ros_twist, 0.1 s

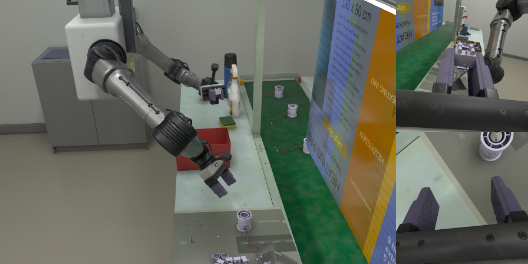R 432 -313 857, 59 -33 -74, -46 -89 3, 72. L 423 -51 1103, 16 -96 21, -99 -17 -1, 21. Base. Camera 327 -1498 1712, 1 88 -47, 100 -3 -4

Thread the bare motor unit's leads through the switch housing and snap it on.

right_twist: {linear: {x: 0.044, y: -0.139, z: -0.082}, angular: {x: -0.06, y: -0.24, z: -0.57}}
right_gripper: {position: 0.072}
left_twist: {linear: {x: 0.015, y: -0.239, z: -0.135}, angular: {x: 0.00, y: 0.00, z: 0.00}}
left_gripper: {position: 0.000}
cmd_vel: {linear: {x: 0.000, y: 0.000}, angular: {z: 0.00}}
